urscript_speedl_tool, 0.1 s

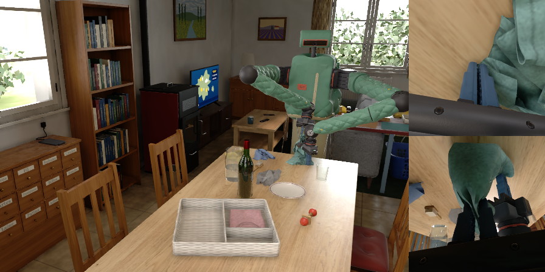R 640 665 2114, -25 82 -52, 93 5 -36, 8. L 648 794 1980, 0 100 0, -19 0 98, 3. Base. Camera 811, 0 30 95, 100 0 0

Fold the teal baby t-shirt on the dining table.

speedl(in_tool([0.000, 0.000, 0.000, 0.00, 0.00, 0.00]), a=5) # right
rq_move(241) # right
speedl(in_tool([0.000, 0.009, -0.001, 0.00, 0.00, 0.00]), a=5) # left
rq_move(255) # left
set_base([0.000, 0.000, 0.00])
